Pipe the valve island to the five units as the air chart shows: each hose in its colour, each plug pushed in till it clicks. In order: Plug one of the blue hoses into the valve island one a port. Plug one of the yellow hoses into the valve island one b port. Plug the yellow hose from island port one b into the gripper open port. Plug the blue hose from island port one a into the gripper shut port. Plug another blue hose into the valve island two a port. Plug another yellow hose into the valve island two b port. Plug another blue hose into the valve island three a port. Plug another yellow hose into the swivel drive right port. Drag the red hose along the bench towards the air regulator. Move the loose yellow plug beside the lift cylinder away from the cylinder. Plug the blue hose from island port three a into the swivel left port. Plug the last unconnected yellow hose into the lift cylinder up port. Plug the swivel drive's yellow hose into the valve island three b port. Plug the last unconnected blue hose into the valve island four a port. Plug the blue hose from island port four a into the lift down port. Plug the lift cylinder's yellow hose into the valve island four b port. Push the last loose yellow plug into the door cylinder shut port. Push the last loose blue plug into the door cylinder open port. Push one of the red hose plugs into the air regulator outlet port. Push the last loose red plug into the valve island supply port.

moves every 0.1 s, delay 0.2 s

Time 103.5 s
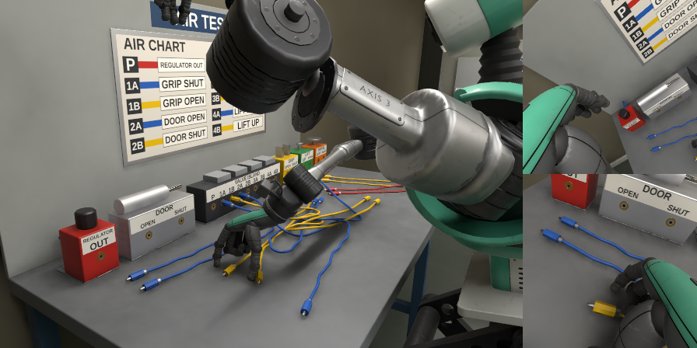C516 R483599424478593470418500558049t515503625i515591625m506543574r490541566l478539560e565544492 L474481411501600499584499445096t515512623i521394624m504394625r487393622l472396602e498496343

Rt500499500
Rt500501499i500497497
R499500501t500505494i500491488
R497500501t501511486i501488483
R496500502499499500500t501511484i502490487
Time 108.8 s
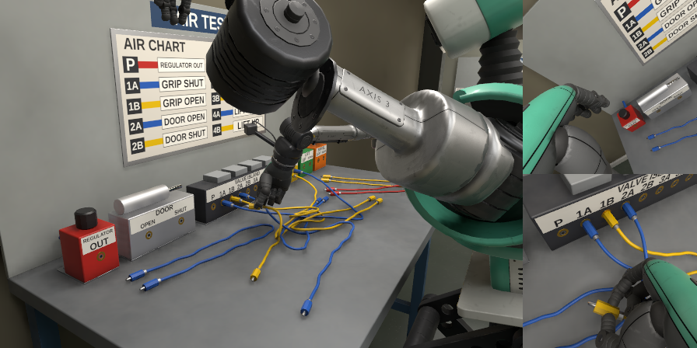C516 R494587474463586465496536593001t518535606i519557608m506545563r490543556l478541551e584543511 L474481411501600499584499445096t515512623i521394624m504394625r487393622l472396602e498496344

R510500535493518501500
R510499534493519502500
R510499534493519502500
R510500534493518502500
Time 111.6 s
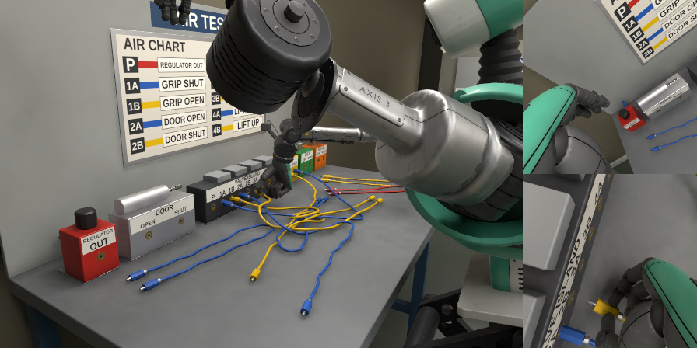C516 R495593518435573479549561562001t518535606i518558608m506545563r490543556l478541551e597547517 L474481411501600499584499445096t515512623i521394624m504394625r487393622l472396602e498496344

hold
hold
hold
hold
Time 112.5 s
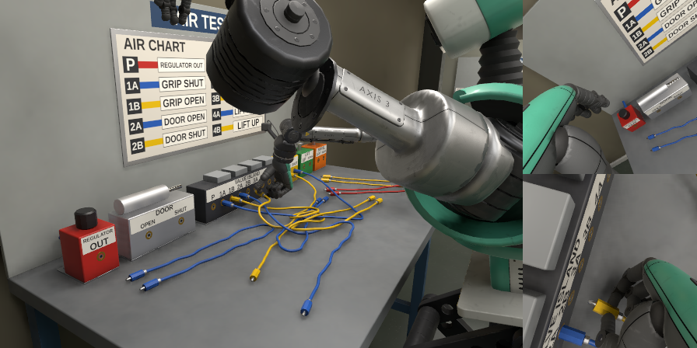C516 R495593518435573479549561562001t518535606i519558608m506545563r490543556l478542551e597547517 L474481411501600499584499445096t515512623i521394624m504394625r487393622l472396602e498496344

hold
hold
hold
hold
hold
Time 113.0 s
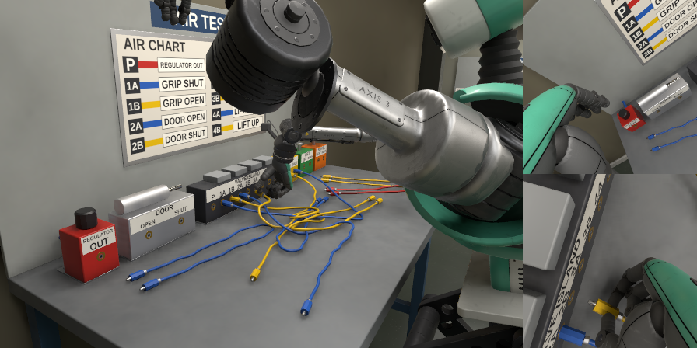C516 R495593518435573479549561562001t518535606i519558608m506545563r490543556l478542551e597547517 L474481411501600499584499445096t515512623i521394624m504394625r487393622l472396602e498496344

hold
hold
hold
hold
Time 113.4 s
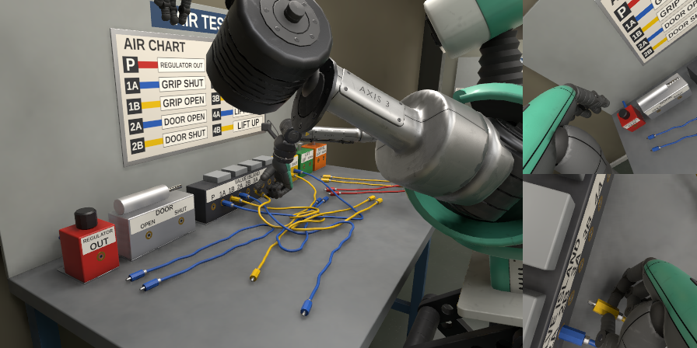C516 R495593518435573479549561562001t518535606i519558608m506545563r490543556l478542551e597547517 L474481411501600499584499445096t515512623i521394624m504394625r487393622l472396602e498496344

hold
hold
R499499502499495497500
R497499504499490495500
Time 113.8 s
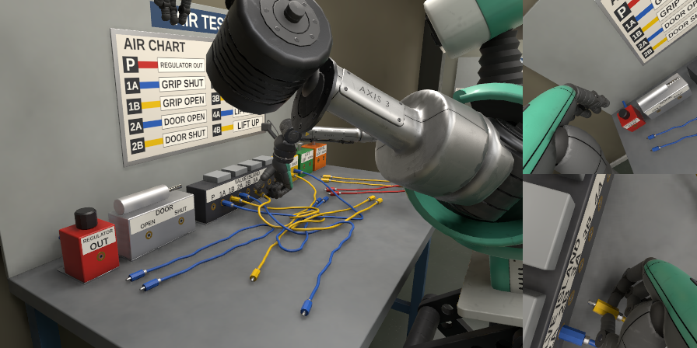C516 R495593518435573479549561562001t518535606i519558608m506545563r490543556l478542551e597547517 L474481411501600499584499445096t515512623i521394624m504394625r487393622l472396602e498496344

R496499504499488494500
R497499503499490495500
R498499502
hold
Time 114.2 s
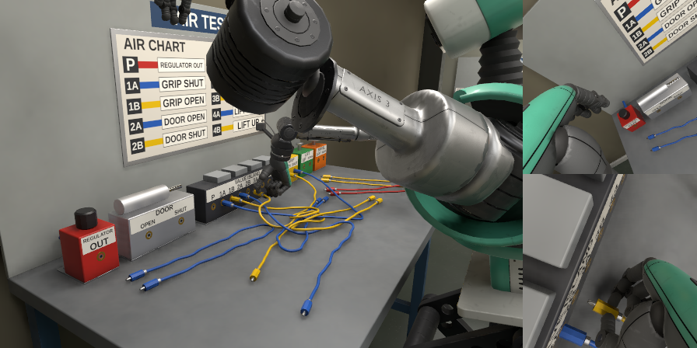C516 R495593518442577471546559566001t518535606i519558608m506545563r490543556l478542551e595546516 L474481411501600499584499445096t515512623i521394624m504394625r487393622l472396602e498496344

hold
hold
Rt501521486i505477481
hold
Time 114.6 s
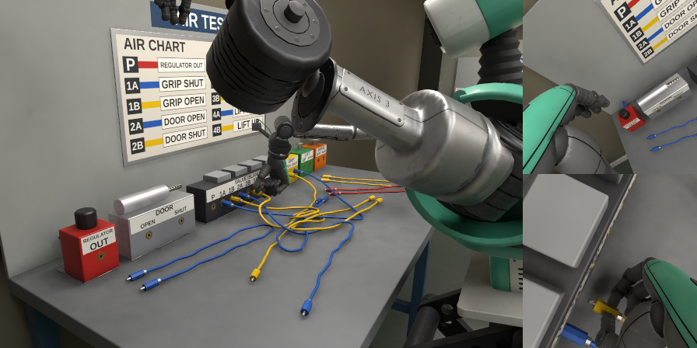C516 R494593519445578468544559568001t519535606i519558608m506545563r490543556l478542551e594545516 L474481411501600499584499445096t515512623i521394624m504394625r487393622l472396602e498496344

hold
hold
hold
hold
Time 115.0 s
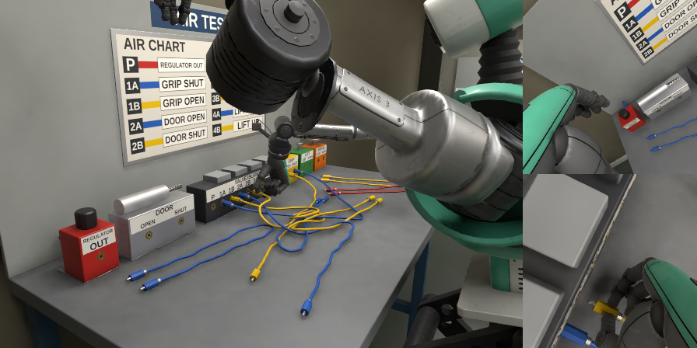C516 R494593519445578469544559568001t518535606i519558608m506545563r490543556l478542551e594545516 L474481411501600499584499445096t515512623i521394624m504394625r487393622l472396602e498496344

hold
hold
hold
hold
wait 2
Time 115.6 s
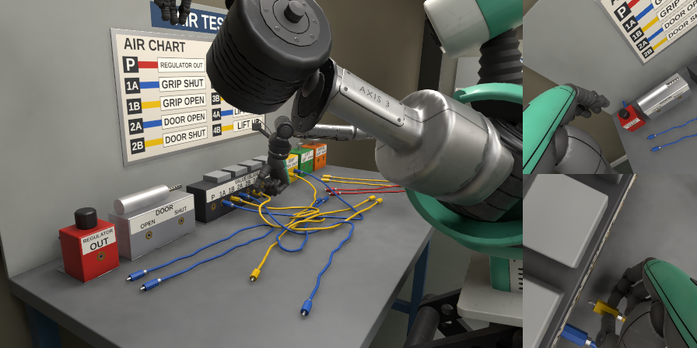C516 R494593519445578469544559568001t518535606i519558608m506545563r490543556l478542551e594545516 L474481411501600499584499445096t515512623i521394624m504394625r487393622l472396602e498496344

hold
hold
hold
hold
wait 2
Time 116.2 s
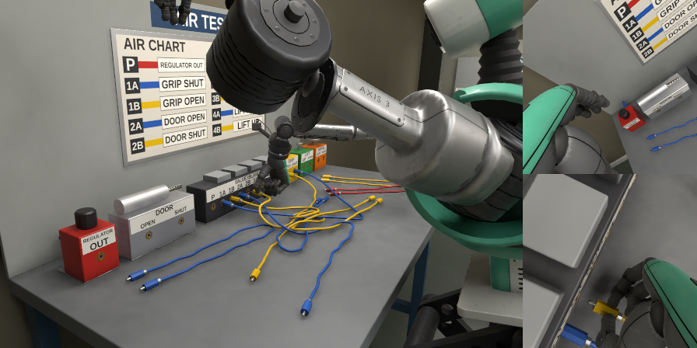C516 R494593519445578469544559568001t518535606i519558608m506545563r490543556l478542551e594545516 L474481411501600499584499445096t515512623i521394624m504394625r487393622l472396602e498496344

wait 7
R496500502
R493501504
R493501504
R495500502
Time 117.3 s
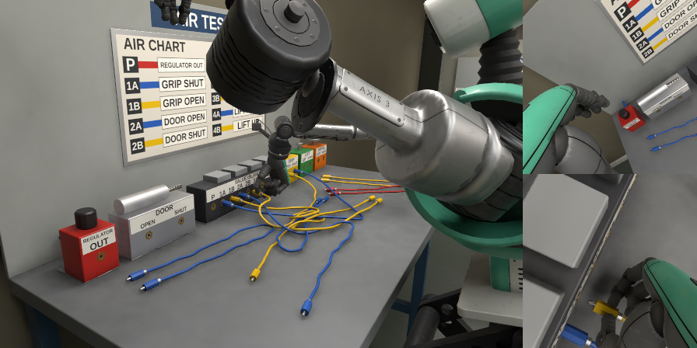C516 R494593519445578469544559568001t518535606i519558608m506545563r490543556l478542551e593545515 L474481411501600499584499445096t515512623i521394624m504394625r487393622l472396602e498496344

R497499503
R497499503
hold
hold
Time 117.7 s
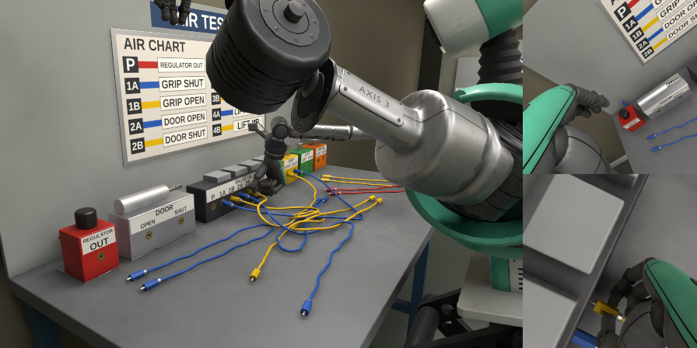C516 R491594521446578468545559568001t518535606i519558608m506545563r490543556l478542551e591545514 L474481411501600499584499445096t515512623i521394624m504394625r487393622l472396602e498496344

hold
R498499502
R497498503
R495498504
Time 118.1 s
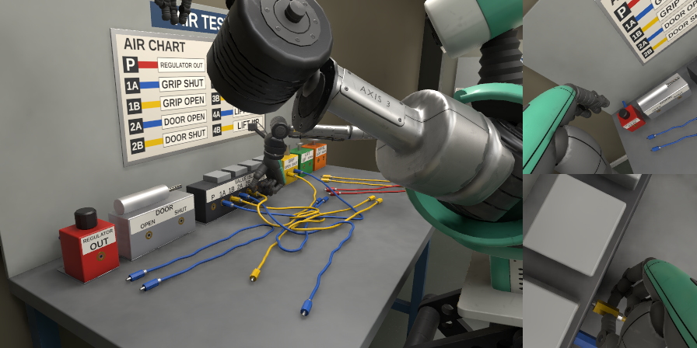C516 R491594521445578468545559568001t518535606i519558608m506545563r490543556l478542551e590545514 L474481411501600499584499445096t515512623i521394624m504394625r487393622l472396602e498496344

R493499504
R492499505t503521487
R491499506
R493499505
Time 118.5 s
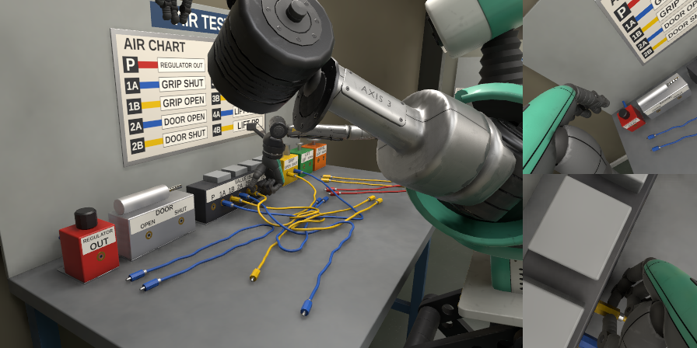C516 R490593522446578468545559567001t516535606i519558608m506545563r490543556l478542551e589545514 L475481410501600499584499445096t515512623i521394624m504394625r487393622l472396602e498496344

R494499504t505522485i505477483
hold
hold
R499500501
R503500498
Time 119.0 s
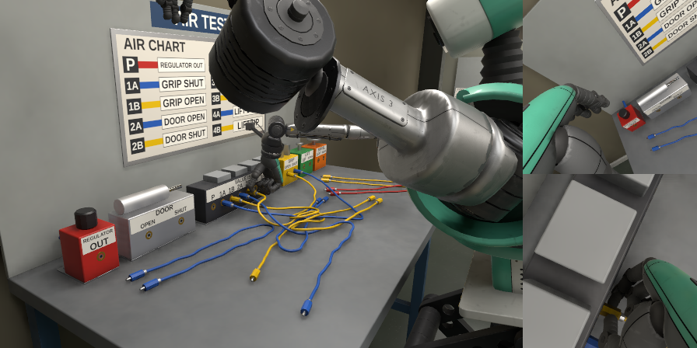C516 R489593522446578468545559567001t515535605i518558609m506545563r490543556l478542551e588544513 L475481410501600500584499445096t515512623i521394624m504394625r487393622l472396602e498496344

hold
R502500498
hold
hold
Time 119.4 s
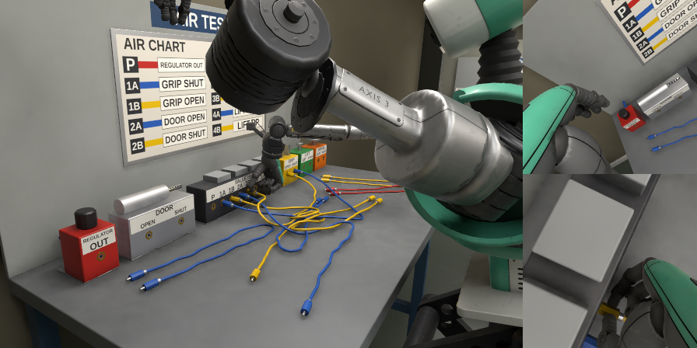C516 R490593522445578469545559568001t517535606i519558609m506545563r490543556l478542551e589545514 L474481411501600499584499445096t515512623i521394624m504394625r487393622l472396602e497496344

Rt502518490i503482488
R501500499t501506497i501493497
R501500499501501501500t500499500i499500500
R501499499t500498500i500501500
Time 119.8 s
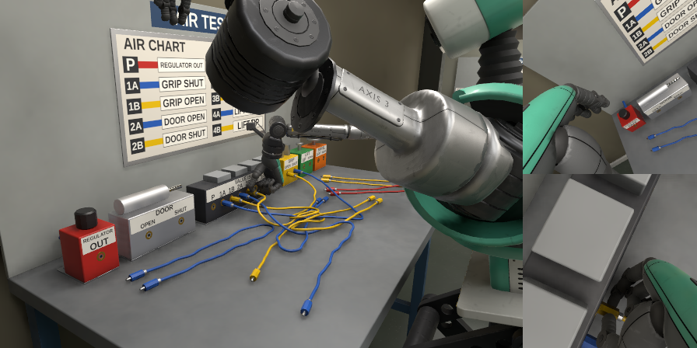C516 R490593522445578469544559568001t517535606i519558609m506545563r490543556l478542551e589545514 L474481411501600499584499445096t515512623i521394624m504394625r487393622l472396602e497496344

R505493499500500500500t500498500i500502500
R510485498499499499500t499498500i500502500
R519478492t499495501i499507499m500499502r500499501l500499501
R528476486500500499500t499490500i498511498m500499505r500500503l501498503
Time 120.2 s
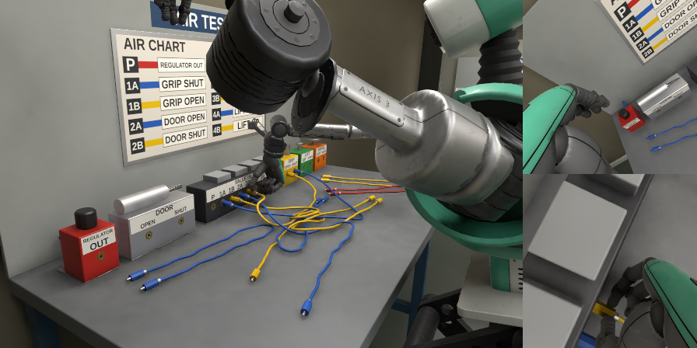C516 R491592522445578469545559568005t518533606i519560609m506545563r490543556l478542551e590544514 L474481411501600499584499445096t515512623i521394624m504394625r487393622l472396602e498496344

R535479483502505499500t500491501i499510499m500498507r500499504l501498505
R535483484503510498500m500499507r500497505l500499503
R528491490504515496500t500498500i500502500m500500506r500498505l500500502
R518497497505517495500r500499505l500500502
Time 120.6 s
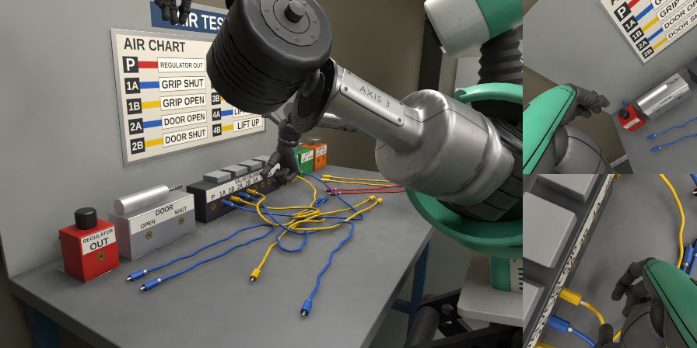C516 R503583516444578473548557567019t517523607i517571608m506543569r490542560l479539555e599542519 L474481411501600499584499445096t515512623i521394624m504394625r487393622l472396602e498496344

R513502501505518495500
R511502502505519495500m500500501l500500502
R511502502505519495500r500500501
R511501502505519494500l501500502e491490498
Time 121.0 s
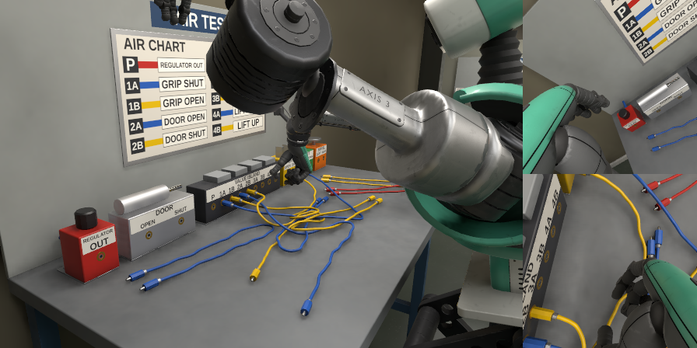C516 R510582516444582490564550558020t517522607i517572608m506544574r490540565l478539557e602541520 L474481411501600499584499445096t515512623i521394624m504394625r487393622l472396602e498496344

R511501502504518494500e491482499
R511501503504518494500e490481498
R511502503504518494500e488483497
R511502503503519493500e489482497
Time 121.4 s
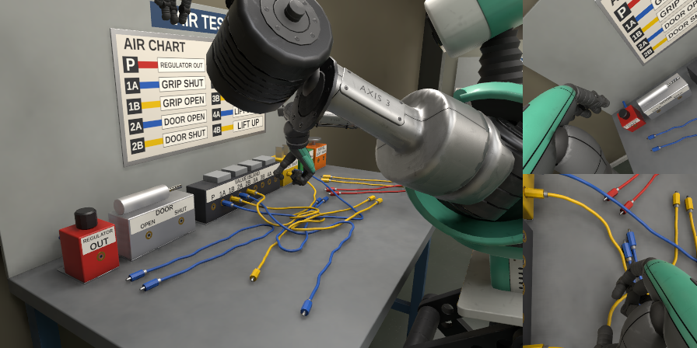C516 R515582517451586510581542542020t517522607i517572608m506543574r490540566l479539559e598537519 L474481411501600499584499445096t515512623i521394624m504394625r487393622l472396602e498496344

R511502503502519493500e487482496
R510501503502518493500e487483495
R510500503502518493500e487484494
R510501503502518493500e487484493
